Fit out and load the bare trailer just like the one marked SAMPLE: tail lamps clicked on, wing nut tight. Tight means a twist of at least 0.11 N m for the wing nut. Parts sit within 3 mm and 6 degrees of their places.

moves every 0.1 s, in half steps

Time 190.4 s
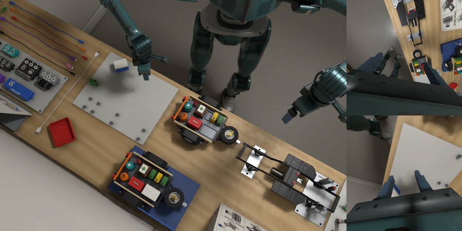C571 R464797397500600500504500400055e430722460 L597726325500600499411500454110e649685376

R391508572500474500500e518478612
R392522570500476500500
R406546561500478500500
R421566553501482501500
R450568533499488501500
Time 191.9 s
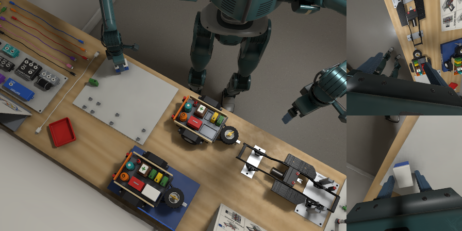C571 R435818416499600500527500404055e433718476 L597726325501600499411500454110e649685377

hold
R500504500
hold
R500500500500500500460
R500500500500500500460
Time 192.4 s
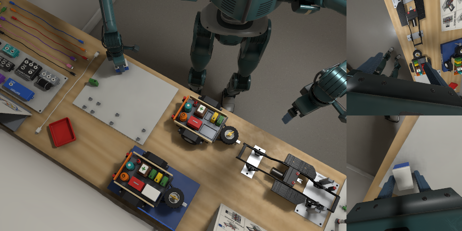C571 R435819416499600500527501404048e432718475 L597726325501600499411500454110e649685376

R500500500500500500460
R500500500500500500460
R500500500500500500490
R500500500500500500490
R500500500500500500490
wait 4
R500472500
R503442497e511496539
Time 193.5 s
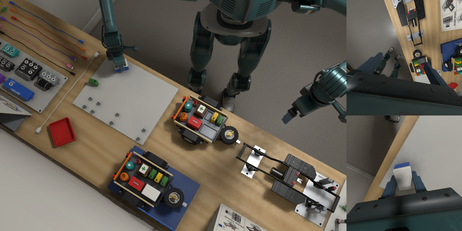C571 R435817416499600500527501404040e433718476 L597726325501600499411500454110e649685377

R512412489500506500500
R524396479500512500500
R546400460500518500500
R567418442500522500500
R586446427501522499500
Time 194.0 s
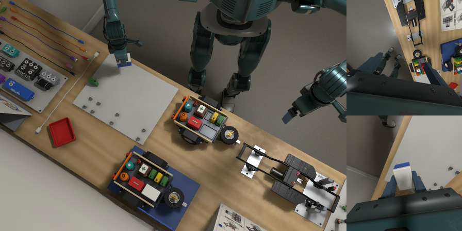C571 R444793408499600500515500401040e434718479 L597726325501600499411500454110e649685377

R594472420501524499500
R597490417500524500500
R598496416500524500500
R598498416500524500500
R597500417500524500500e513518365
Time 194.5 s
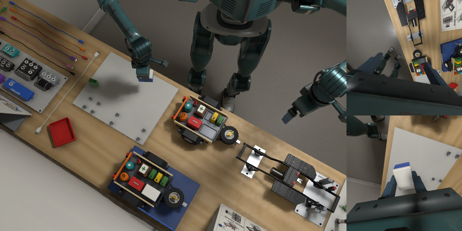C571 R470790386500600501493501400040e430724448 L597726325501600499411500454110e649685377

R597500417500524500500e526510365
R597500417499524499500
R598500419499524499500
R597500417499524499500
R598500416500524500500
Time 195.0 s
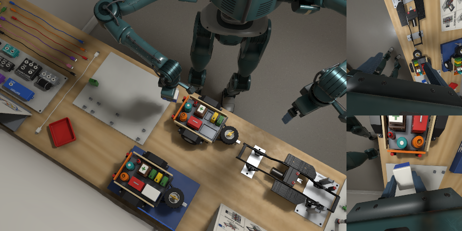C571 R496790364500600501471501404040e441728414 L597726325501600499411500454110e649685377

R598500416500524500500
R597500417497524500500e585506407
R597500417497522500500e590500416
R594502418497518500500e595500426
R590506422499516499500
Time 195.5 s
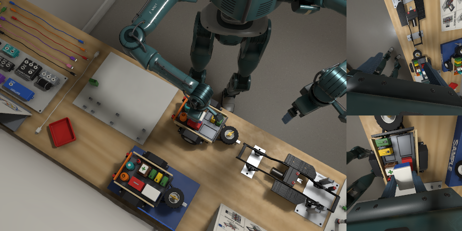C571 R522790343500600502453502412040e465729390 L597726325501600499411500454110e649685377

R569512440499510499500
R544516459
R519512479
hold
R499500499
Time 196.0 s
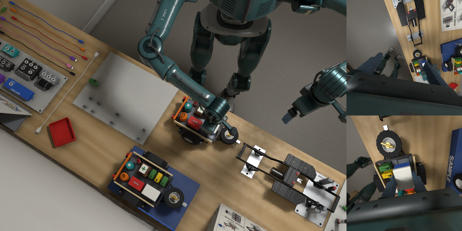C571 R533793333501600501449502414040e478731383 L597726325501600499411500454110e649685377

hold
R500504500
R500524500
R499544499500502500500
R499556499
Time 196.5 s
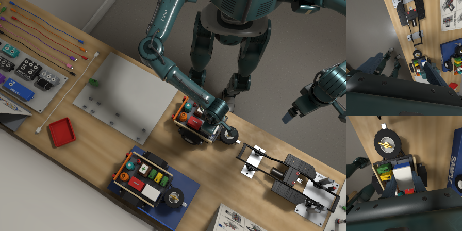C571 R533797333501600501448502414040e478734383 L597726325501600499411500454110e649685376

R500554500
R501542501
R500524500
R500512500
R500504500
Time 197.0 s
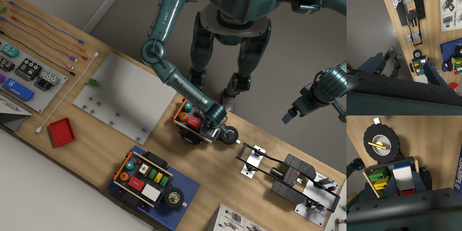C571 R533806333501600501448501415040e479738384 L597726325501600499411500454110e649685376

hold
hold
R500502500500500500514
R500502500500500500506
hold
hold
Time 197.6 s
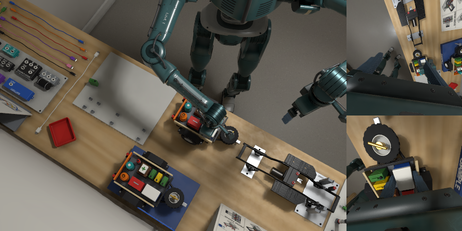C571 R533807333501600501448501415046e479739384 L597726325501600499411500454110e649685376

hold
hold
R500476500
R496454502e489472498
R478450510500498500500
R452462524500494500508
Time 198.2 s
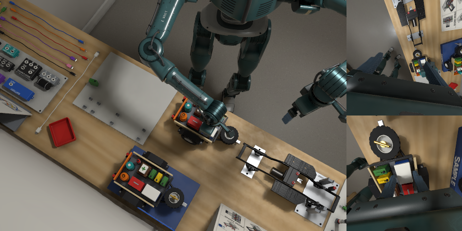C571 R531800334501600501449501414046e476734384 L597726325500600499411500454110e649685377

R420476539500484500500
R397486550500474500500
R384492555501466501500
R383498557501460501500e411486576
R382500558503456500500e417480582
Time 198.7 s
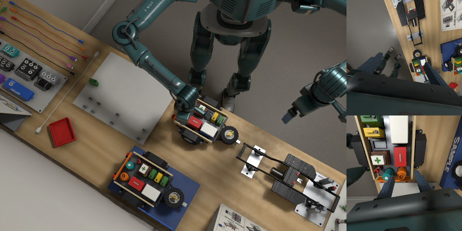C571 R505796347500600500471500404054e453731400 L597726325500600499411500454110e649685376

R382500558503456500500
R382500558501456501500
R383500557500456500500
R383502557501456499500
R383502557501456499500
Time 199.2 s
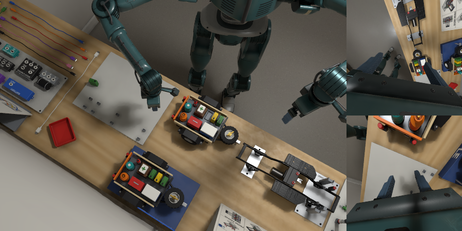C571 R474796362500600500511500401054e436728425 L597726325500600499411500454110e649685377

R383500557501456501500
R384500555501458501500
R382500556500458500500
R384502555500456500500
R383500557500454500500
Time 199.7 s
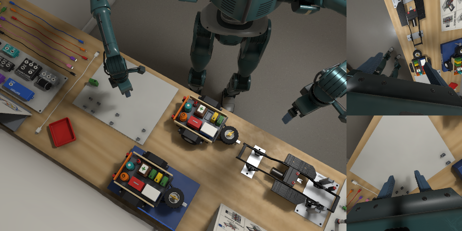C571 R442796377500600500548500412054e430724448 L597726325500600499411500454110e649685377

R383502557500456500500
R382508556500456500500
R386520554500458500500
R398542549500464500500
R415562542500470500500
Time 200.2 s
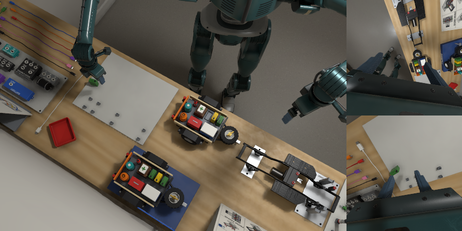C571 R412800391500600500577500436054e430722460 L597726325500600499411500454110e649685377

R448566526499482501500
R475556513499492501500
R493532502
hold
hold
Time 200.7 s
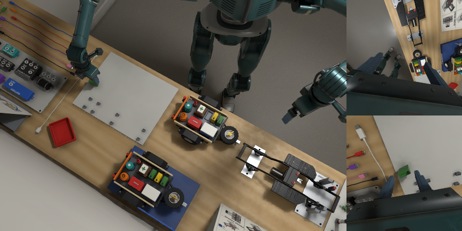C571 R405811395500600499582500443054e430724458 L597726325500600499411500454110e649685377

hold
hold
R500518500
R500534500
R500538500
R500530500
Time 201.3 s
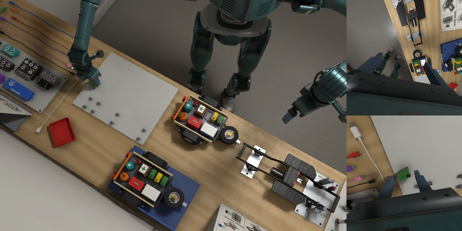C571 R405817394500600499582500443054e430725455 L597726325501600499411500454110e649685377

R501516501
hold
R500500500
R500500500500500500460
R500500500500500500460
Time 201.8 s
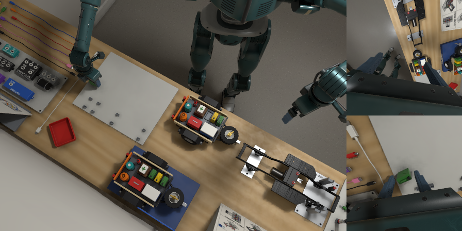C571 R405819395499600499582500443048e430726455 L597726325501600499411500454110e649685377

R500500500500500500460
R500500500500500500461
hold
hold
R500474500
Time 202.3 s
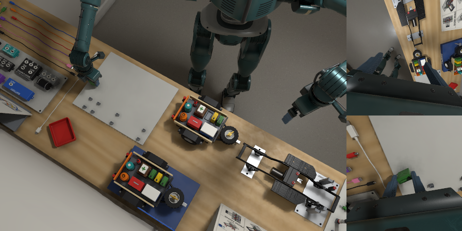C571 R405819395499600500582500443037e430726455 L597726325501600499411500454110e649685377

R501444499
R512414495500508500500
R528398490501516501500
R554402481501528501500
R578418472501536499500
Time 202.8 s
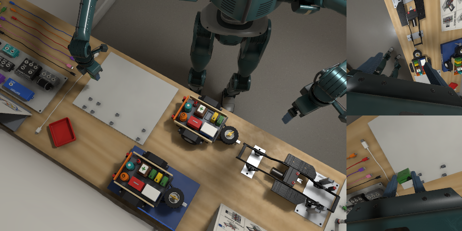C571 R413795392499600500573501431037e430721462 L597726325501600499411500454110e649685377

R600444465501540499500
R611468462500540500500
R618488460500540500500
R619496459501542499500
R619500459501542499500
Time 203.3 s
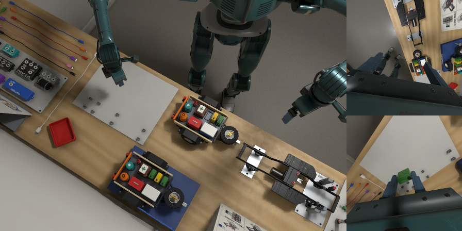C571 R443789382499600500543501410037e430723456 L597726325501600499411500454110e649685377

R619500459500542500500
R618500460500542500500e505512425
R618500460500542500500
R616498459499542499500
R618500460499540499500
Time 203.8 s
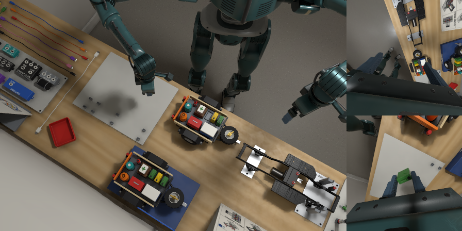C571 R474789371500600501507501400037e432727435 L597726325501600499411500454110e649685377

R618500460500542500500
R618500460500542500500
R616500459499542499500
R616500459499540499500
R619500459500540500500e573514405
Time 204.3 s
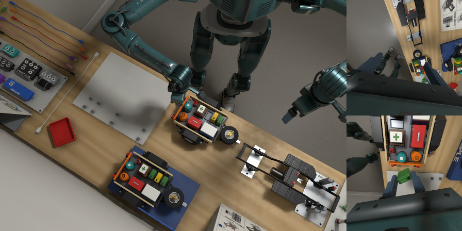C571 R506789360500600501470501405037e445733409 L597726325501600499411500454110e649685377

R616502459500540500500e581510411
R614504459497534500500e583508421
R605508462497526500500
R580512472499514499500
R554516484499506499500
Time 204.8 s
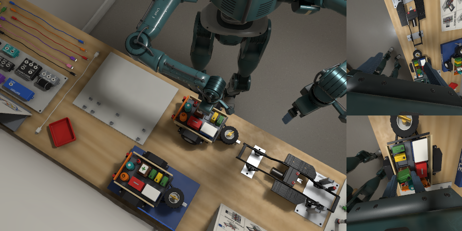C571 R532791351500600501449501414037e466736390 L597726325501600499411500454110e649685377

R526512491
hold
hold
hold
R497520500
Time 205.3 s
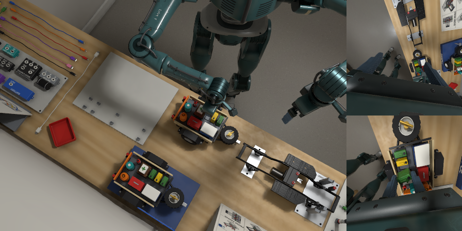C571 R534793351500600500449500414037e469737388 L597726325501600499411500454110e649685377

R497542500501500499500
R499552501
R500550500
R500538500
R500524500
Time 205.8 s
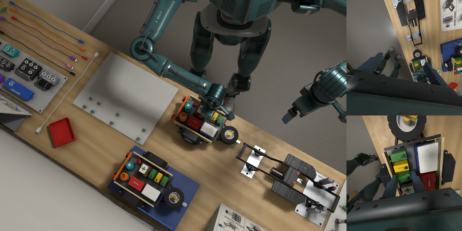C571 R534804351501600501449501414037e470742390 L597726325501600499411500454110e649685377

R500510500
R500504500
hold
hold
R500506500500500500514
R500506500500500500504
